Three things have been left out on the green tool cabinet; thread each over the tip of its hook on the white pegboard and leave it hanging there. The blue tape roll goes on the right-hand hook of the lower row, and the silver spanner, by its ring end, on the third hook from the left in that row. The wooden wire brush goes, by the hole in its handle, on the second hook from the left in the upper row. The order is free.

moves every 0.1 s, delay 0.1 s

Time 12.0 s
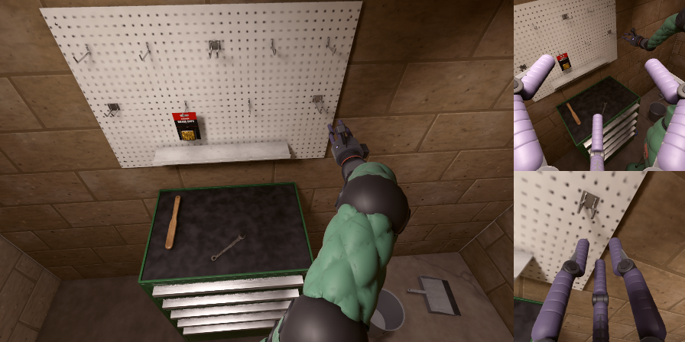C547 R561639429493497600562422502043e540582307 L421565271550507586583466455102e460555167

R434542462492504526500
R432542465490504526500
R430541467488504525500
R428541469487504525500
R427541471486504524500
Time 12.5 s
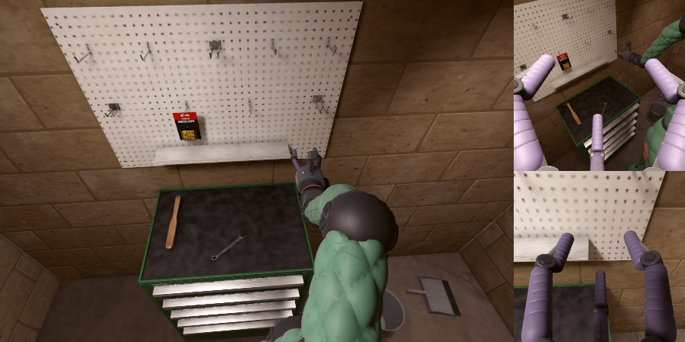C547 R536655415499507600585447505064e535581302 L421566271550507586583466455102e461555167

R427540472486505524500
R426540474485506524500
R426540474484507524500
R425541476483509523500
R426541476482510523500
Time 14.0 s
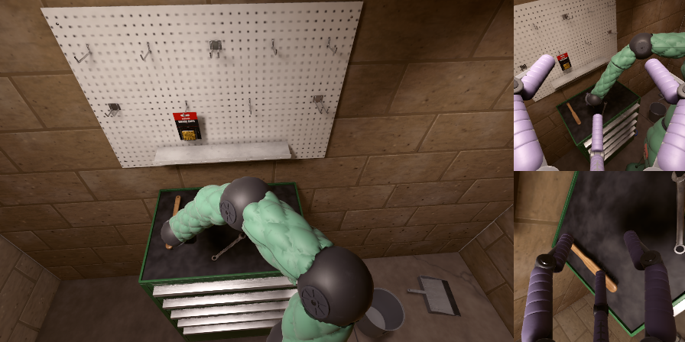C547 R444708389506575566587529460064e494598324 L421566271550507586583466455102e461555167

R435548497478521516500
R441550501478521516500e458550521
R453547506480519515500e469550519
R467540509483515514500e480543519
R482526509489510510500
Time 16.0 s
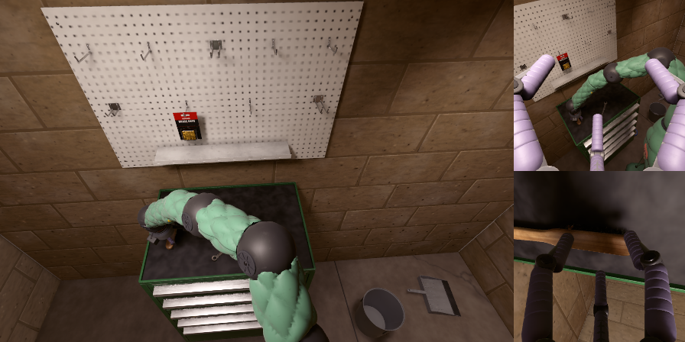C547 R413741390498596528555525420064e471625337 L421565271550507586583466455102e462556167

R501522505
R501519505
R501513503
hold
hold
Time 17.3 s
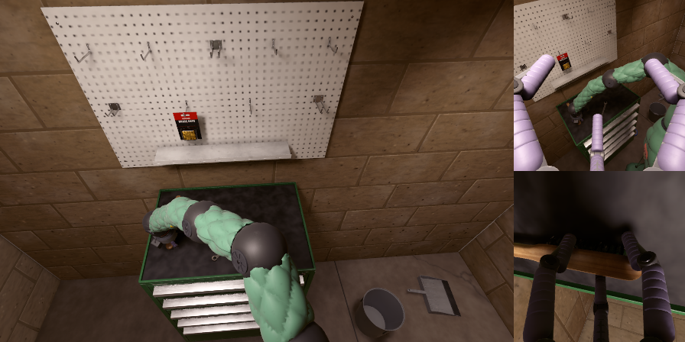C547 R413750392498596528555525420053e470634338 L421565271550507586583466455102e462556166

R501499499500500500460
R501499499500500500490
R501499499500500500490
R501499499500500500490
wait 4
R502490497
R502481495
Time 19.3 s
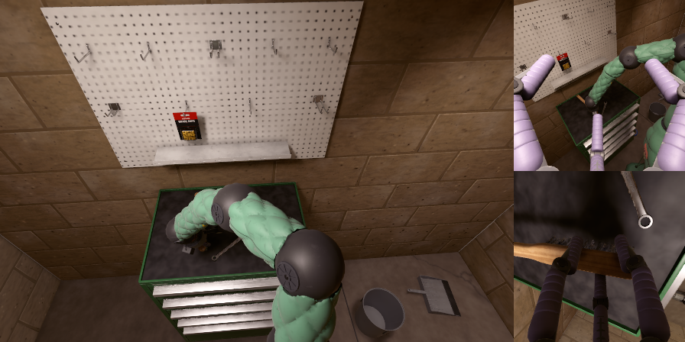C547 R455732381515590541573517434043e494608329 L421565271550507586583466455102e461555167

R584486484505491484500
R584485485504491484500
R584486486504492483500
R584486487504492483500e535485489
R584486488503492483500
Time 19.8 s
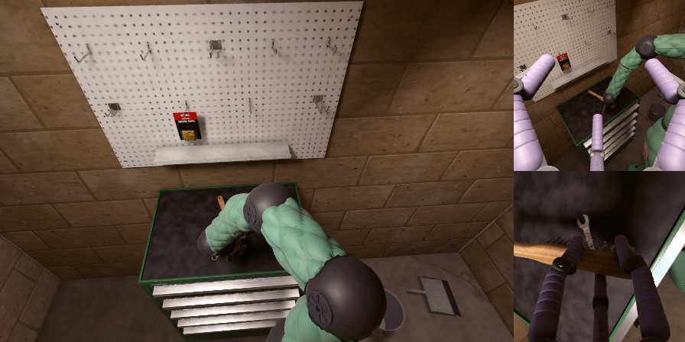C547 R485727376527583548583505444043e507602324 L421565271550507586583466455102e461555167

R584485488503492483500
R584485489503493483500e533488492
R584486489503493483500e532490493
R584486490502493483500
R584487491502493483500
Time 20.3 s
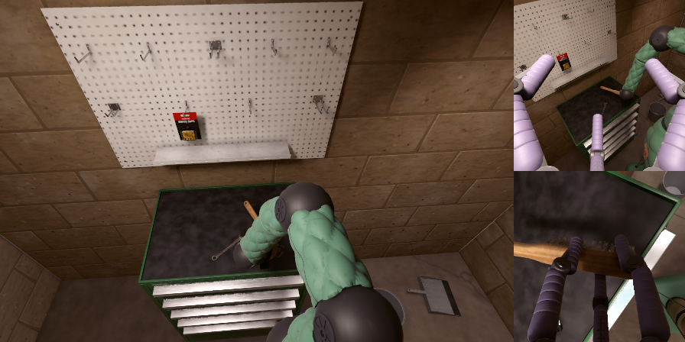C547 R519722372539574555588488454043e521597320 L421566271550507586583466455102e461555167

R584488491501493483500
R585489492501493483500e531499493
R585491493501493484500e532502499
R585493494500493484500
R585497496500493484500
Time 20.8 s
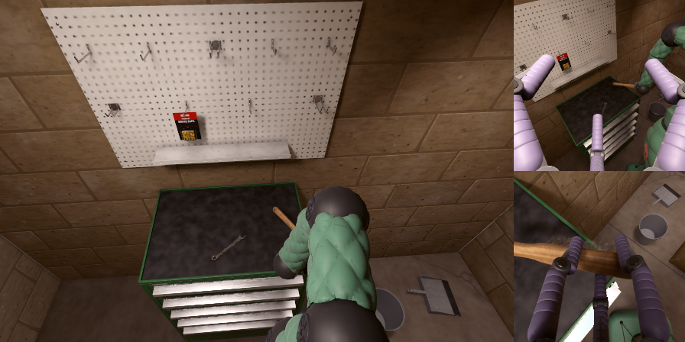C547 R553718370548563561587468463043e534595316 L421566271550507586583466455102e461555167

R585500497499493484500
R585506498499492484500
R584511499498491485500
R580522501497490486500
R575532504495488486500
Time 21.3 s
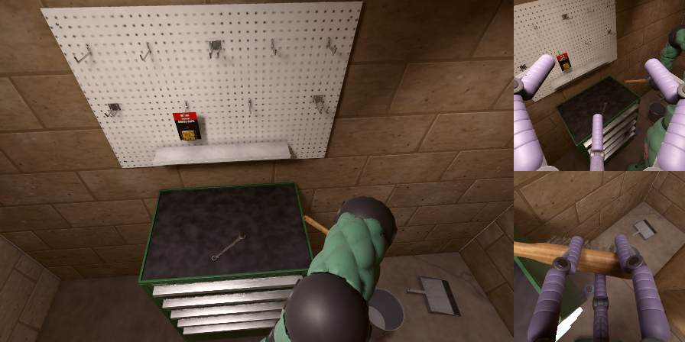C547 R587721370553553566582449474043e548601316 L421566271550507586583466455102e460555167

R566545506493486487500
R556556507491484487500
R542565508490483488500
R529571508489482488500
R516576508487481488500
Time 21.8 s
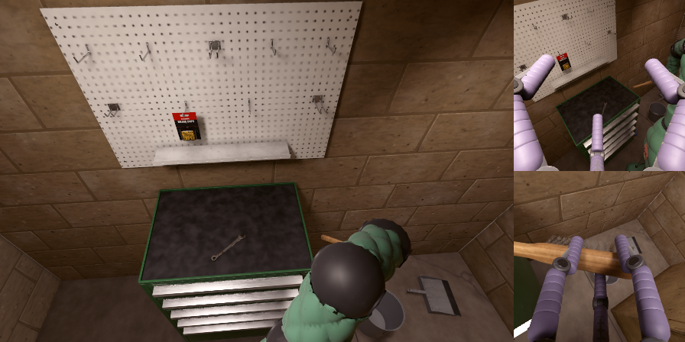C547 R611742373548551572575433497043e564623318 L421566271550507586583466455102e460555167

R506579507486480487500
R498581506486479487500
R492581506486479486500
R487581506487478486500
R484579505487479486500
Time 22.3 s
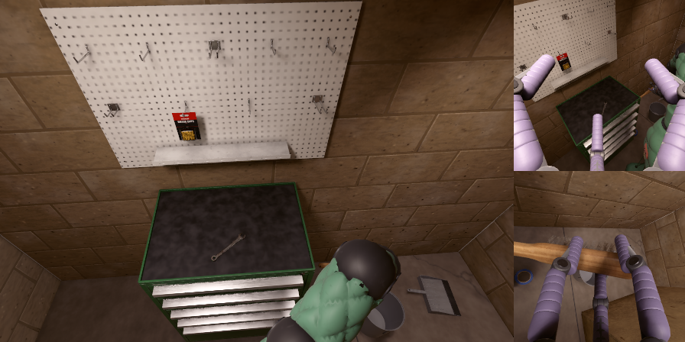C547 R612775377537557574557424530042e571653320 L420566271550507586583466455102e460555167

R484569503489481488500
R486554502491485491500
R491533501494490494500
R495516500
hold
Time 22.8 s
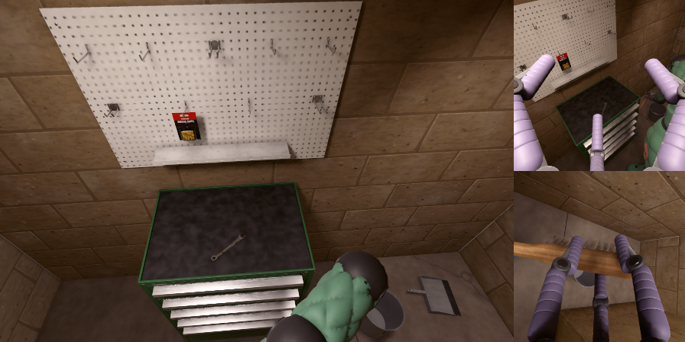C547 R607799379529562573537422551042e569677319 L420566271550507586583466455102e460555167

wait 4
R499498499
hold
hold
R499499499
R499501499e497504497 L500501498e500503500
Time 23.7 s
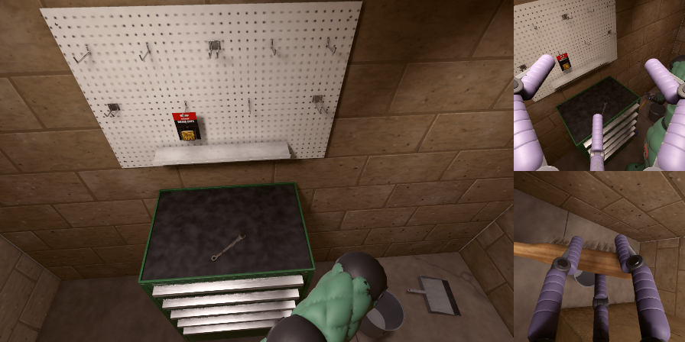C547 R607800379528562573536422552042e569679319 L421566271550507586583466455102e460555167

R499505499e497508497 L500505498e500507500
R499509498e498512498 L500510498e500511500
R500512499e500515500 L499514498e500515500
R500516499e500519500 L499518498e500519500
R500520499e500523500 L499521498e500523500
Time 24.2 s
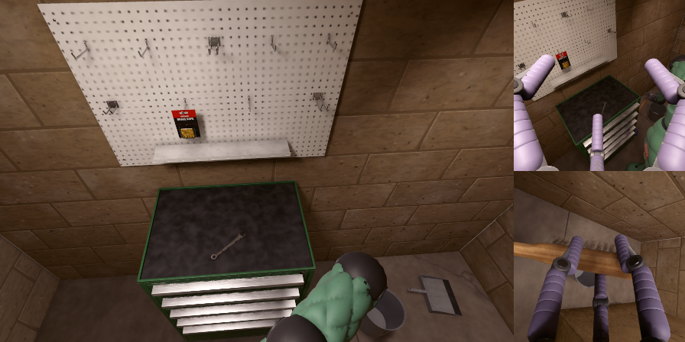C547 R607800379528562573536422552042e568679319 L421566271550507586583466455102e460555167

R500525499e500527500 L499525498e500525500
R500528499e500531499 L500529498e500526500
R500529499e499532499 L500530498e500526500
R500528499e499531499 L500529498e500527500
R500527499e500529500 L499528498e500527500
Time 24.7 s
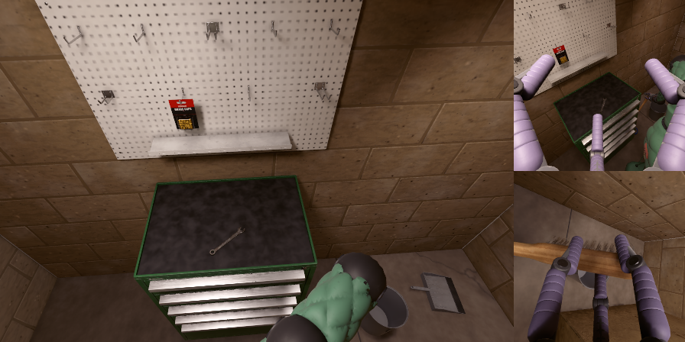C547 R607802379528562573536422552042e568681318 L421567271550507586583466455102e460555167

R500525499e500528500 L499527498e500528500
R500525499e500527500 L499526498e500528500
R500525499e500527500 L500526498e500528500
R500525499e500528500 L500526498e500527500
R500524499e500527500 L500526499e500527500
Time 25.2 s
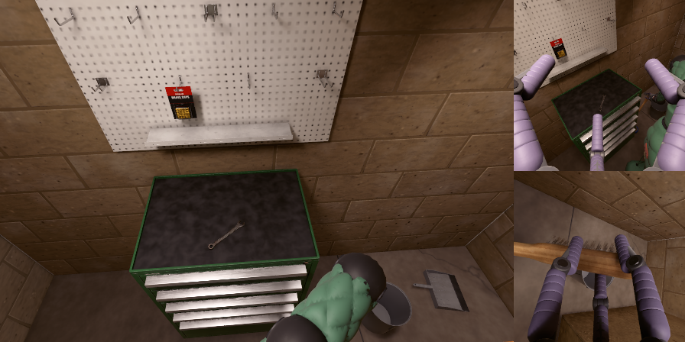C547 R607802379528562573536422552042e568681318 L421567271550507586583466455102e460555167

R500523499e500526500 L499524499e500526500
R499523499e500525501 L499524498e500525500
R500523500e500525501 L500523498e500525499
R499524499e500526501 L500524498e500526499
R500525499e500528500 L500526498e500527500
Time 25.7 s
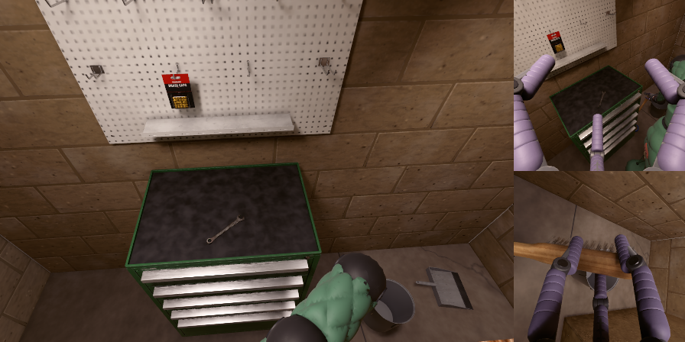C547 R607802379528562573536422552042e568680318 L421567271550507586583466455102e460554167

R500525499e500527500 L499526498e500527500
R500525499e500527500 L499526498e500527500
R500524499e500526500 L499525499e500527500
R499524499e500526500 L500525499e500526500
R500522500e500524500 L500523498e500525500
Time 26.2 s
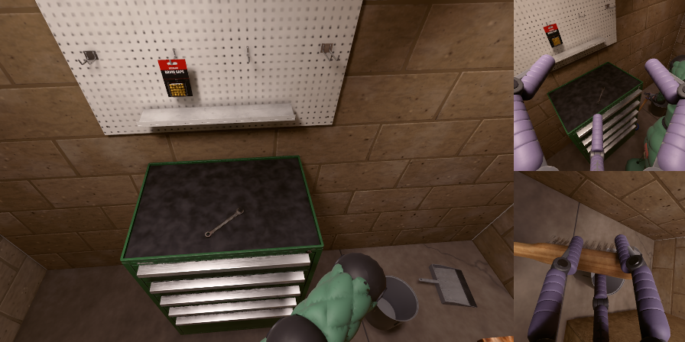C547 R607802379528562573536422552042e568681318 L420567271550507586583466455102e460556167

R500522500e500525500 L500524498e500525499
R500524499e500527500 L499525498e500527500
R499525499e500527500 L499527498e500527500
R500525499e500527500 L499526498e500527500
R500525500e500528500 L500526498e500527500
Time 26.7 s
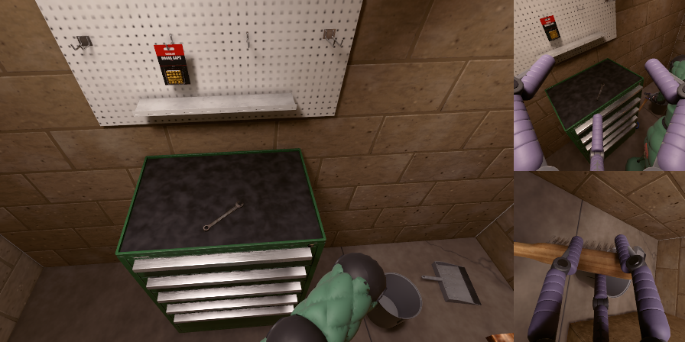C547 R607802379528562573536422552042e568680318 L420567271550507586583466455102e460554167

R500525499e500527500 L500526499e500527500
R500524499e500526500 L500525499e500526500
R500523499e500525500 L500524499e500525500
R500522499e500524500 L500522498e500524499
R499523499e500525500 L499523498e500525499
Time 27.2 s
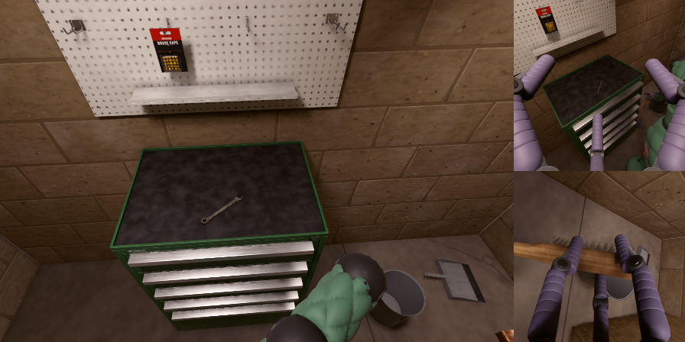C547 R607802379528562573536422552042e568681318 L421567271550507586583466455102e460556167

R499524500e500526501 L499525498e500527499
R499526500e500528501 L499527499e500529500
R500526500e500528500 L500527499e500528500
R500524499e500527500 L500525499e500527500
R500524499e500526500 L500525498e500526500
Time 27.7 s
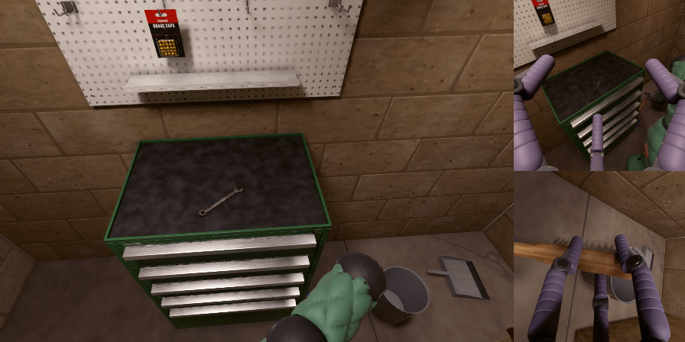C547 R607802379528562573536422552042e568680319 L421567271550507586583466455102e460554167

R500524499e500526500 L499525498e500526500
R500524500e500526500 L499525498e500526500
R500524499e500526500 L500525499e500526500
R500523499e500526500 L500525499e500525500
R500522499e500524500 L500523498e500525499
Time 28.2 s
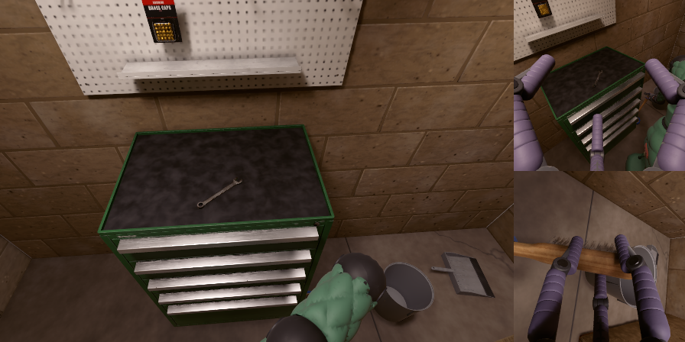C547 R607802379528562573536422552042e568680319 L421567271550507586583466455102e460554167

R500519499e501521501 L500520498e500527499
R500515500e501517501 L499516498e500524499
R500510500e501512501 L499511499e500517499
R500505500 Le500509499
L500503499
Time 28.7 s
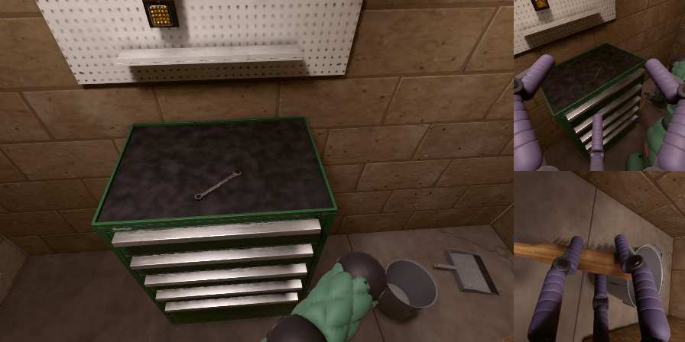C547 R607800379528562573536422552042e568678319 L421565271550507586583466455102e460555167

hold
hold
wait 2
R500502500e500504500 L499502498e500503500
R500508500e500511500 L499509498e500510500
R500517499e500520500 L499518498e500519500
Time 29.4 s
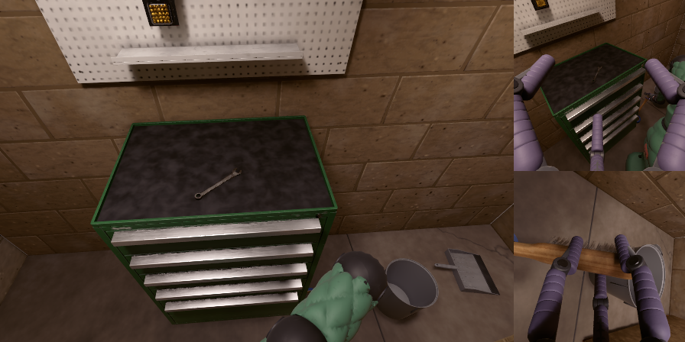C547 R607800379528562573536422552042e568679319 L421565271550507586583466455102e460555167

R499526499e499528499 L500527499e500526500
R499532499e499535499 L500533499e500529501
R500532500e499535499 L500533499e500528501
R500528500e500531500 L499529498e500527501
R501525500e500528500 L499526498e500526500
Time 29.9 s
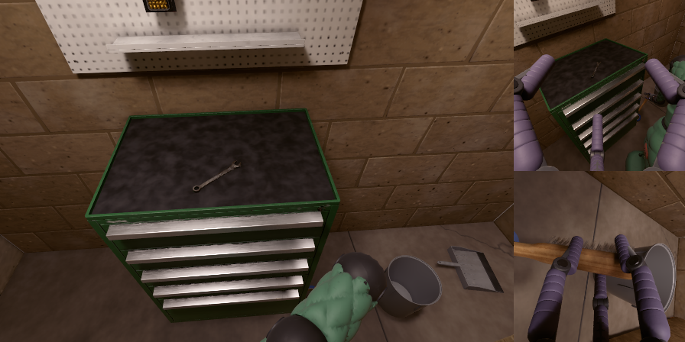C547 R607802379528562573536422552042e568681319 L421567271550507586583466455102e460555167

R500524499e500526500 L499525498e500527500
R500525499e500527500 L500525499e500527500
R500524499e500526500 L500525499e500526500
R500520500e501522501 L500521499e500526499
R499513499e501515501 L500514499e500522499
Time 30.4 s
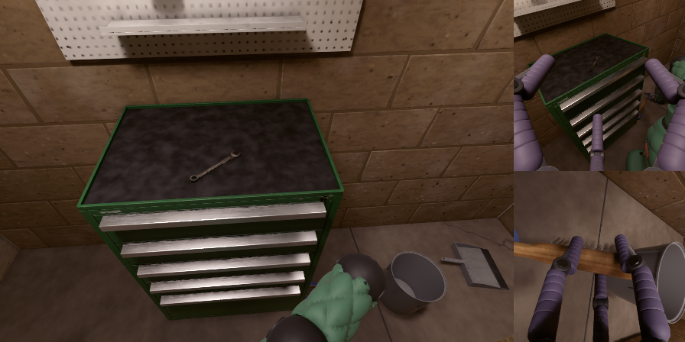C547 R607802379528562573536422552042e568681319 L421567271550507586583466455102e460555167

Le499514499
hold
R500499500
hold
hold
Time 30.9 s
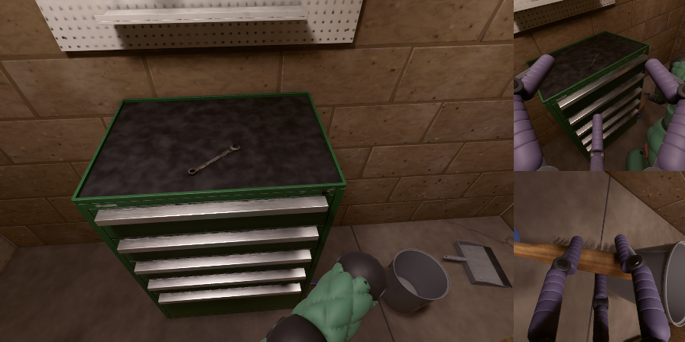C547 R607800379528562573536422552042e568679319 L421565271550507586583466455102e460555167

hold
R498505500501501498500
R496512501501501496500
R492523502502502493500
R491530502503502491500
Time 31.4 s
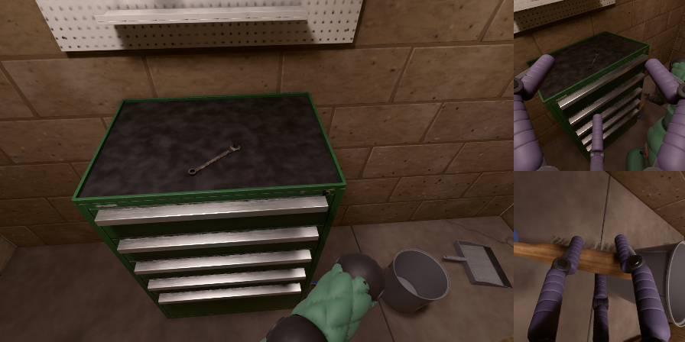C547 R606804380531560574533420551042e566684318 L421565271550507586583466455102e460555167

R491533502502502491500
R493531501502502493500e484543494 Le500500500
R496527500e490535495
R498525499e494531496 Le500503501
R499522497500500499500e497525495
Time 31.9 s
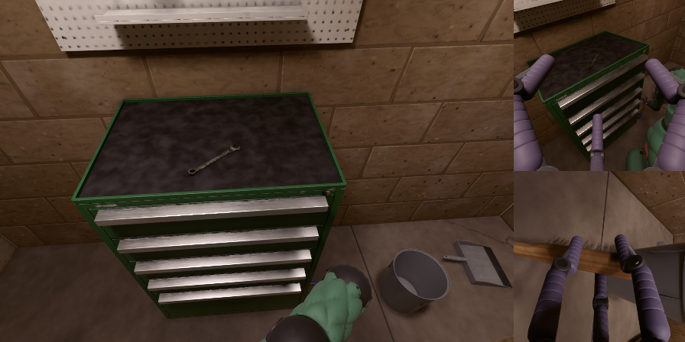C547 R604815380538555574527417548042e560698316 L421565271550507586583466455102e460555167

R501518495e498521494 Le500497500
R504511489
R506504483499499500500
R506499476499498500500
R503498471
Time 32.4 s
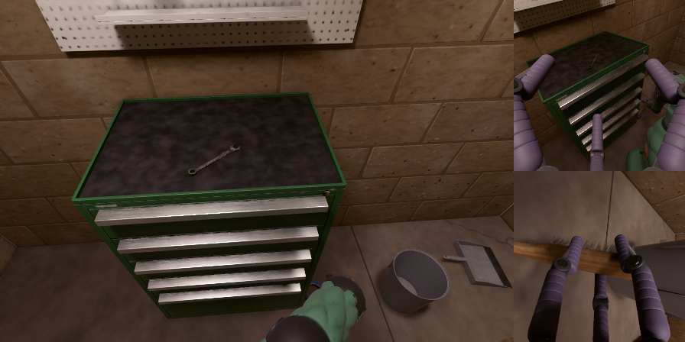C547 R605822377538555574526417549042e560706314 L421565271550507586583466455102e460555167

R499499466498497500500
R497498465498497500500
R495498464498496500500
R492499464498496500500
R489499464498496500500
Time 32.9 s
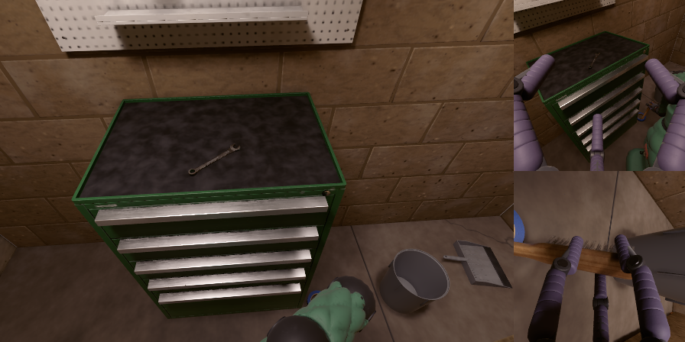C547 R604822361534557574524418552042e565702308 L421565271550507586583466455102e460555167

R487499465498497499500
R485499466498497499500
R484498467498497500500
R482499467498497500500
R480498468498497500500
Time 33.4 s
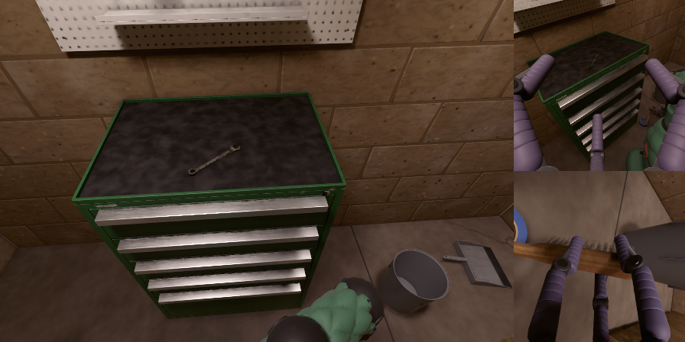C547 R599822349532559574521419555042e567700304 L421565271550507586583466455102e460555167

R478499470498497500500
R477499470498496500500
R477498472
R476499471498497500500
R475499472498497500500e494499486
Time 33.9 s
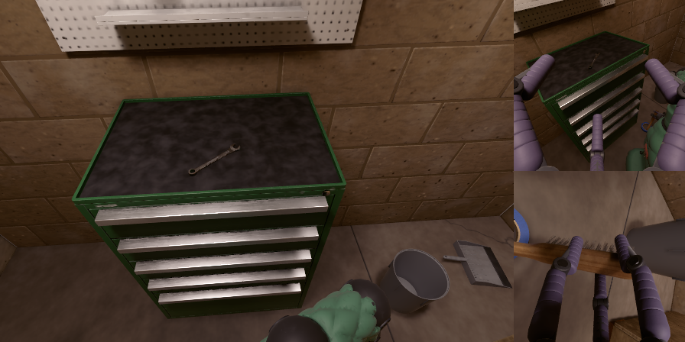C547 R589822335529561574518421558042e568698299 L421565271550507586583466455102e460555167

R474499473498497500500e495500487
R475499476498497500500e494501488
R477499478498497500500
R478499480498497500500
R478499481498497500500
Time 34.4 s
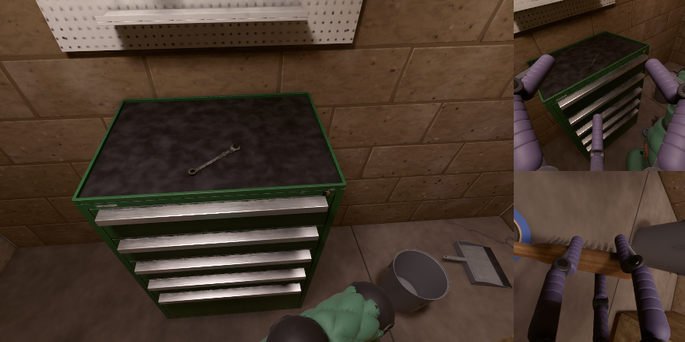C547 R580822326526563573516422561042e566698295 L421566271550507586583466455102e460555167

R481499484
R485499487499498500500
R491499492
hold
hold
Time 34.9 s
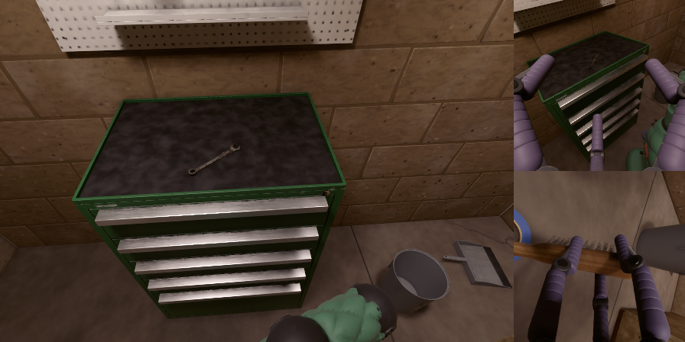C547 R573823320524564573514423563042e565698292 L421566271550507586583466455102e460555167

hold
hold
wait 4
R501492502
R503485504
R505474506
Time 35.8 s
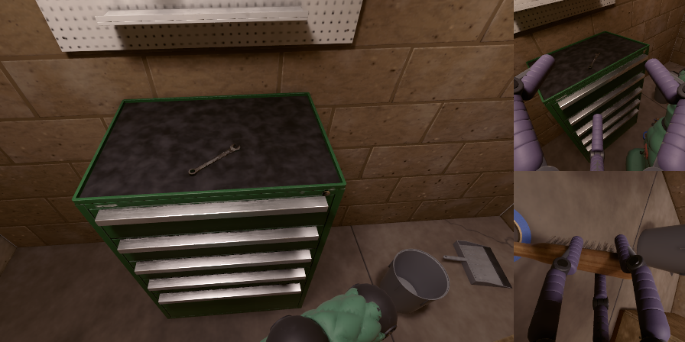C547 R573822320524564573514424563042e565698292 L421566271550507586583466455102e460555167

R508464508500501500500
R512450511500505500500e520456522
R517437514500509499500e520444529
R520429516500513498500e517437532 Le500501500
R521426516500514498500
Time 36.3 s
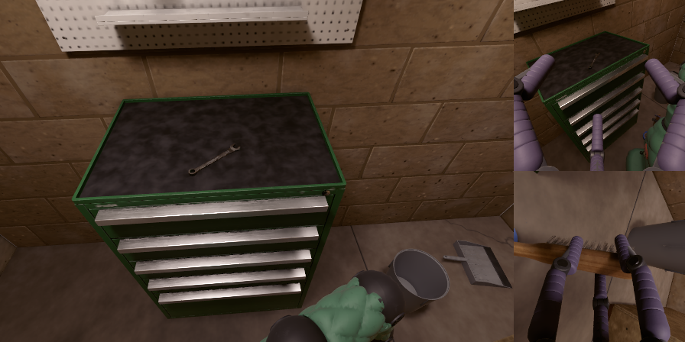C547 R577807324527565571516424563042e572683299 L421565271550507586583466455102e460555167

R522425515501515498500
R523424515501515499500
R525422515501516500500
R526420516501516501500
R527419516502516502500
